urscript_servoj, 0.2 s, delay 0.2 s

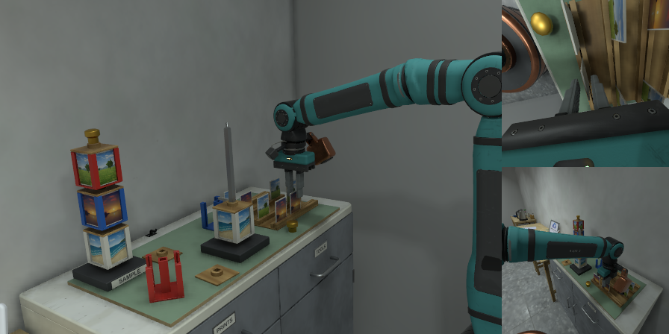R joints 32 -3 108 0 74 80, 535 -299 83, 0 0 -100, 92 -38 0, 20. Camera 311 1012 520, 25 -93 -26, -97 -24 -6
servoj([0.5644, -0.0471, 1.8889, 0.0041, 1.2950, 1.3970])
rq_move(208)

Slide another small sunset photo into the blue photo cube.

servoj([0.5656, -0.0458, 1.8921, 0.0044, 1.2917, 1.3958])
rq_move(251)
